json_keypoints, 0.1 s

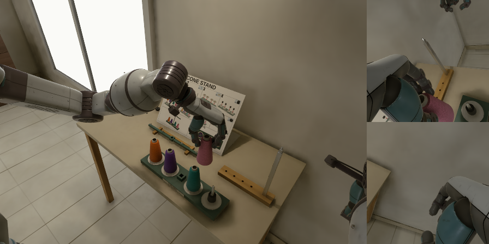R 776 -497 242, -1 -1 -100, 100 0 -1, 20, tips 24 30 133, 25 87 135, 9 54 93. L 616 -92 266, -1 -1 -100, -86 52 1, 32, tips 21 -30 153, 34 -82 154, 9 -81 154. Base. Camera 204 -492 789, 49 62 -61, 79 -61 1
{"right": {"points": [777.2, -496.3, 361.7, 756.1, -497.1, 241.8, 796.5, -497.0, 241.5], "thumb": [23.8, 29.9, 133.0], "index": [25.1, 87.1, 134.9], "middle": [8.5, 54.3, 92.8]}, "left": {"points": [617.8, -91.5, 385.7, 594.2, -79.0, 265.9, 638.6, -105.8, 265.6], "thumb": [21.3, -29.6, 152.8], "index": [33.8, -82.2, 154.3], "middle": [8.5, -81.5, 154.0]}, "base": [0.0, 0.0, 0.000]}

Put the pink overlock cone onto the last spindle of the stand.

{"right": {"points": [777.1, -496.2, 362.0, 756.0, -497.0, 242.2, 796.7, -496.8, 241.9], "thumb": [23.9, 29.3, 132.8], "index": [24.7, 87.1, 134.7], "middle": [8.5, 54.2, 92.1]}, "left": {"points": [609.0, -137.7, 366.7, 591.7, -130.5, 246.7, 623.8, -149.8, 246.8], "thumb": [22.4, -45.1, 149.4], "index": [32.7, -73.9, 152.2], "middle": [8.2, -73.9, 151.3]}, "base": [0.2, -0.2, 0.000]}
